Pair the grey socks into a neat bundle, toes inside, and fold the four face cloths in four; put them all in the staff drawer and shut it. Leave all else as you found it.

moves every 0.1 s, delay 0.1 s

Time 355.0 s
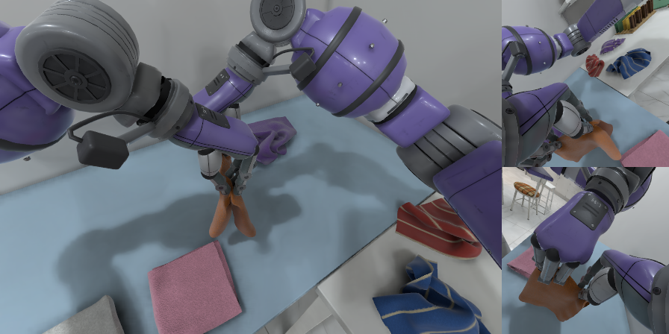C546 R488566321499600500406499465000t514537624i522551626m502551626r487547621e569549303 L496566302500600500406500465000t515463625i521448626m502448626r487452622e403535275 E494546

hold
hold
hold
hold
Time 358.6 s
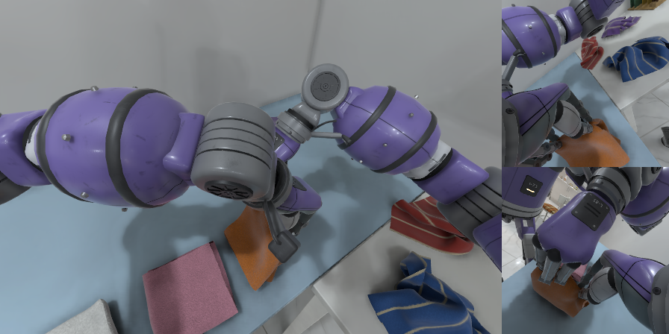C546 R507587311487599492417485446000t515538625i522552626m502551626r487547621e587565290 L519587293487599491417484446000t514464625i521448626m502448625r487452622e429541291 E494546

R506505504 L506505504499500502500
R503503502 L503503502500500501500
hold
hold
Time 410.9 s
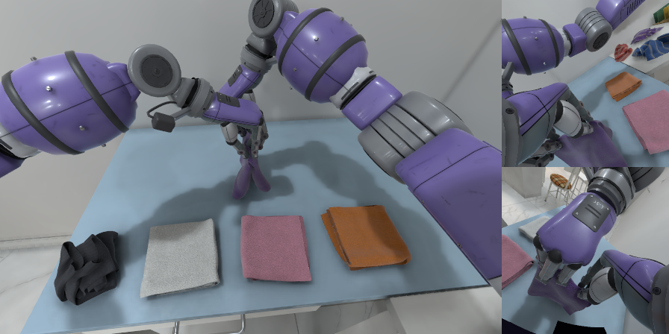C546 R501575353522597505405522480001t516537625i522553626m504553626r487547622e557544306 L505575333521598504404522480002t514465625i522450626m505448626r487452622e415544284 E494546

R525494505 L525494505e517495510
R525497505500500499500 L524497504501500498500e517495510
R524499505500500498500 L523499505
R523502505 L522502504
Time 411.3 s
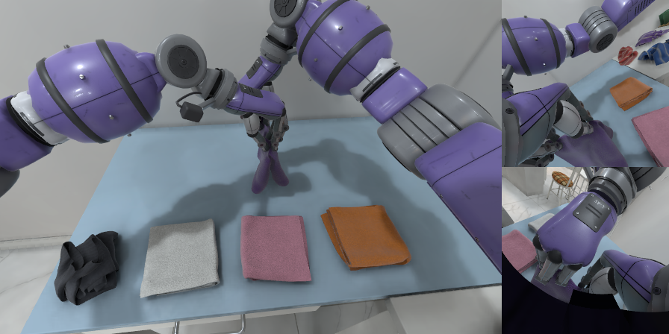C546 R511573355523597505405524480001t516537625i522553626m504553626r487547622e563543305 L515573335524597505405524480001t514465625i522450626m505448626r487452622e423543288 E494546

R522502505 L522502504
R520504504500500499500 L520504504500500499500
R517504503 L518504503
R513504503 L513504502
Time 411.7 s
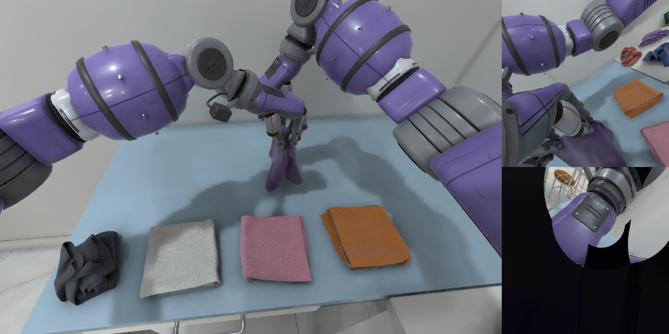C546 R520574357525597505405526480001t516537625i522553626m504553626r487547622e567544305 L524574337524597505405525480001t514465625i522450626m505448626r487452622e430544291 E494546

R509503502 L509503502501499499500
R504502501 L504502501
L501501500
R500500500
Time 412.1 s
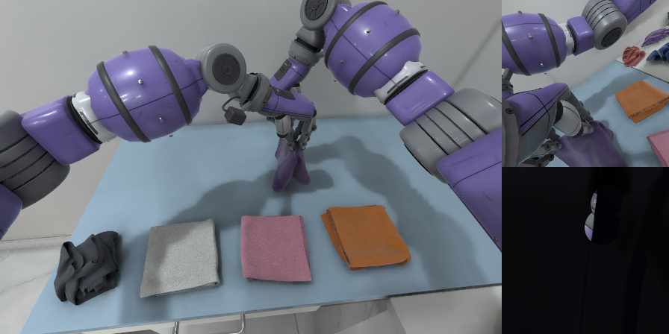C546 R523575358525597505405526480001t516537625i522553626m504553626r487547622e568544304 L528575338525597506405526480001t514465625i522450626m505448626r487452622e432544292 E494546

hold
hold
hold
hold
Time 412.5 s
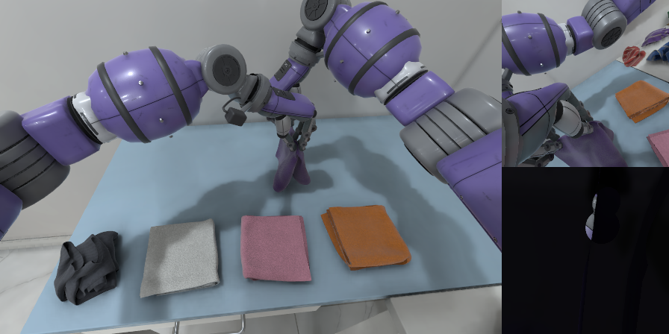C546 R523575358525597505406526480001t516537625i522553626m504553626r487547622e568544304 L528575338525597506405526480001t514465625i522450626m505448626r487452622e432544292 E494546

hold
hold
hold
hold
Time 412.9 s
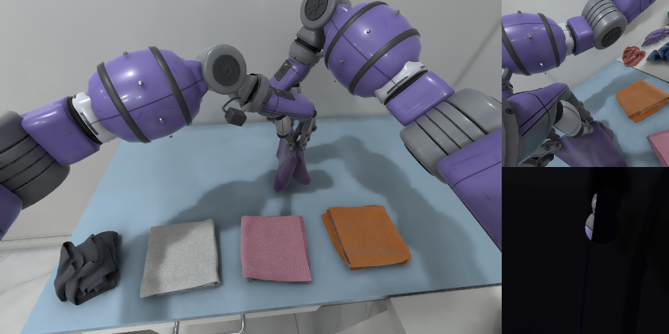C546 R523575358525597505406526480001t516537625i522553626m504553626r487547622e568544304 L528575338525597506405526480001t514465625i522450626m505448626r487452622e432544292 E494546

hold
hold
hold
R498501500 L498501499
R496503499500500499500 L496503499
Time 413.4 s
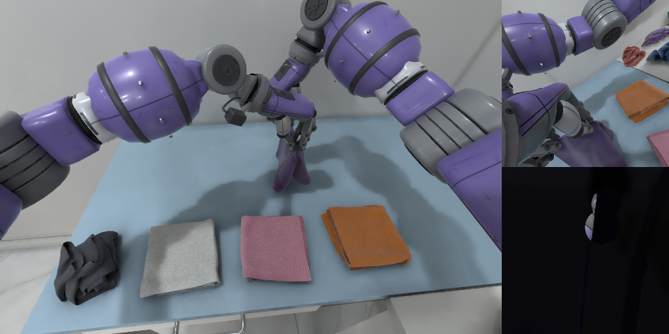C546 R523575358525597505406526480001t516537625i522553626m504553626r487547622e568544304 L527575338525597506405526480001t514465625i522450626m505448626r487452622e432544291 E494546

R493505498 L493505498
R491506498 L490505498
R488506498 L488505497499501500500
R486506497 L486506497
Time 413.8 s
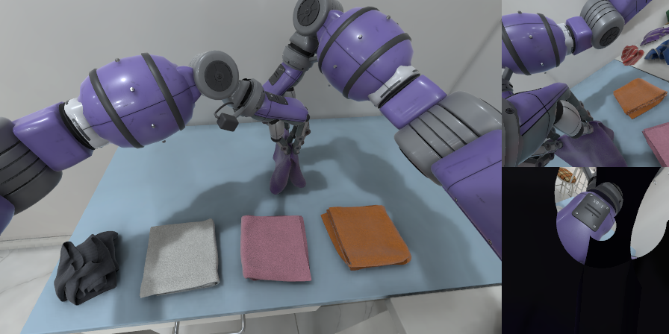C546 R519577357526596505406527480001t516538625i522553626m504553626r487547622e566546304 L523578337525597505405526480001t514465625i522450626m505448626r487452622e428546290 E494546

R485506497 L485505497
R485505497 L485504497e486500494
R485504497 L485503497
R485504497 L484504497
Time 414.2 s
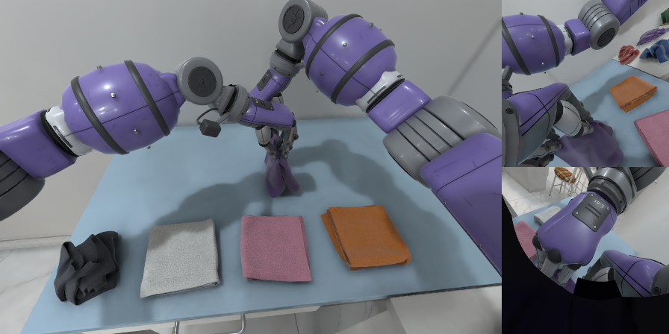C546 R513580356526596505406527480001t516538625i522553626m504553626r487547622e563547305 L517579336525597505405526480001t514465625i522450626m505448626r487452622e423547287 E494546

R485504497 L484504497
R484504497501500500500 L485504497500500499500
R485504497 L485505497
R485504497500500499500 L485505496500500499500
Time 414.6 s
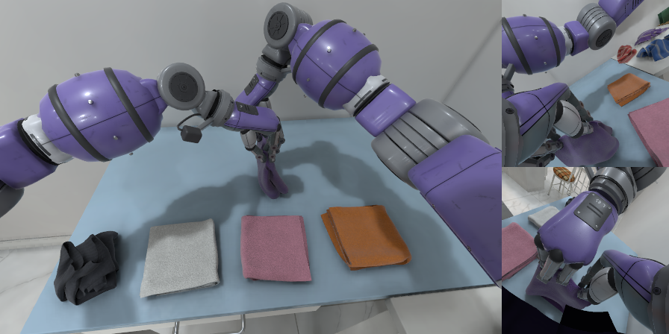C546 R506581354526596506406527480001t516538625i522553626m504553626r487547622e559548305 L510581334526596505406527480001t514465625i522450626m505448626r487452622e417549284 E494546

R486504498 L486504497
R488504498 L488504498
R491503498 L491503498
R495502499 L494502499
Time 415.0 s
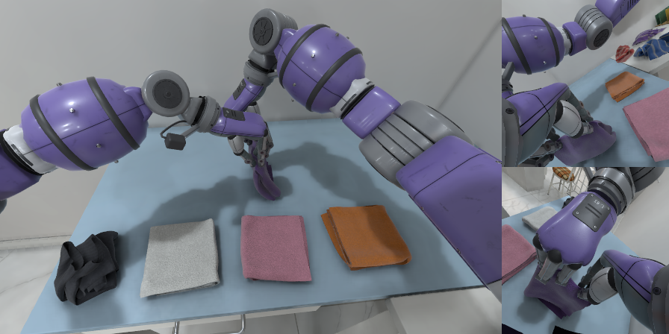C546 R501583353527596506406528480001t516538625i522553626m504553626r487547622e556549305 L505583333527596505406527480001t514465625i522450626m505448626r487452622e413550281 E494546

L497501499500500499500
R499501500
L500500500
hold
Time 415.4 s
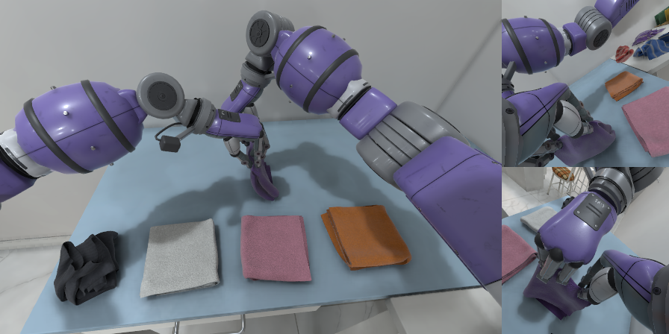C546 R500583353527596506406528480001t516538625i522553626m504553626r487547622e555549305 L504583333527596505406528481001t514465625i522450626m505448626r487452622e413551280 E494546

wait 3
R498501499501500499500 L498501499
R495503499 L495503499
R491506499500500499500e494498501 L492506498
R489508498500500499500 L489508498501500499500
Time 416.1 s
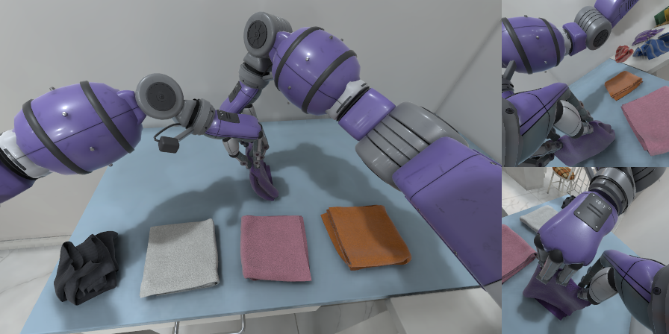C546 R499584353528596506406529480001t516538625i522553626m504553626r487547622e554549305 L503584333527596505406528481001t514465625i522450626m505448626r487452622e411552279 E494546

R487509498500500498500 L487509498
R486510497 L486511497500500498500e489504490
R485511497501500499500 L486512497500499498500
R486512497501500498500 L486512497
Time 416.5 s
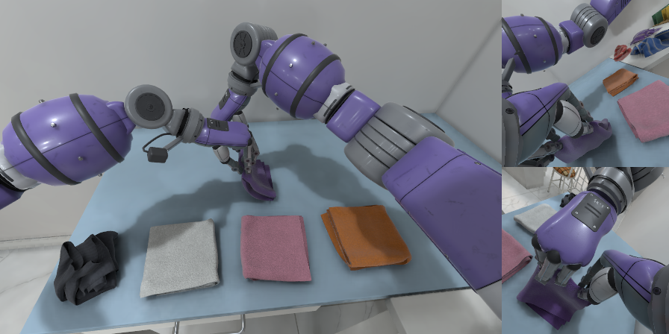C546 R493588352530595506407531480001t516538625i522553626m504553626r487547622e549550305 L498588332529595506407530481001t514465625i522450626m505448626r487452622e407554275 E494546

R485513497501500498500 L486512497501500498500
R486513498501500498500 L485513497
R486513497501500498500 L485513497500500498500
R486513497500500498500 L486513498500500497500
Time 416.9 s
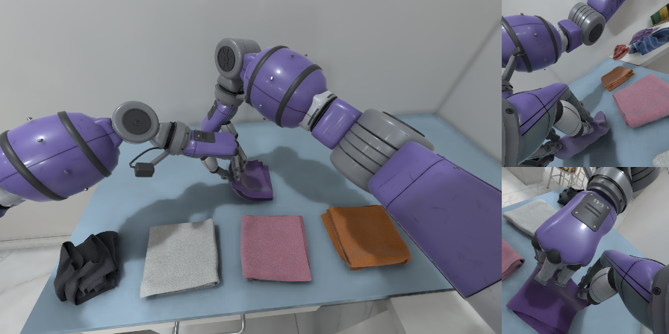C546 R487594351533594507408534481000t516538625i522553626m504553626r487547622e544551304 L491594330532595507407532481001t514465625i522450626m505448626r487452622e403557270 E494546

R487513498500500498500 L487513497
R486513498501500497500 L486514498501500498500
R487513497501500497500 L486513498501500497500
R487513497501500498500e486498499 L486513497500500497500
